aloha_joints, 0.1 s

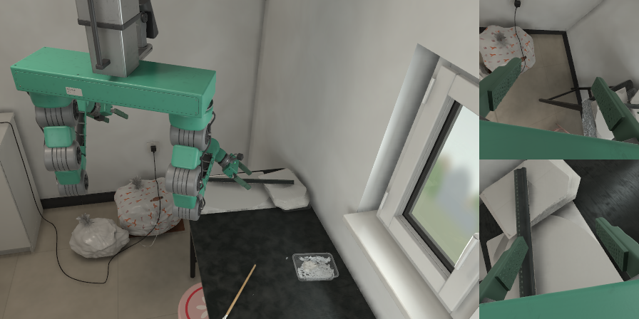R joints 0 -34 35 94 95 110 45, 347 -418 125, 6 -77 -64, -99 -11 3, 100. L joints 20 -23 26 122 67 -106 -152, 452 264 283, 66 -33 -67, -7 -92 39, 104. Torso joints 343. Base. Camera -1040 -526 1264, 80 9 -59, 17 -98 8
[0.355, -0.409, 0.447, 2.126, 1.163, -1.858, -2.655, 1.00, -0.007, -0.587, 0.617, 1.641, 1.650, 1.918, 0.792, 0.96, 0.343, 0.000, 0.000, 0.000]

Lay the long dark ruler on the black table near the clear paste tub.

[0.356, -0.409, 0.447, 2.126, 1.166, -1.859, -2.655, 1.00, -0.116, -0.421, 0.599, 1.463, 1.522, 2.024, 0.852, 0.96, 0.343, 0.000, 0.000, 0.000]
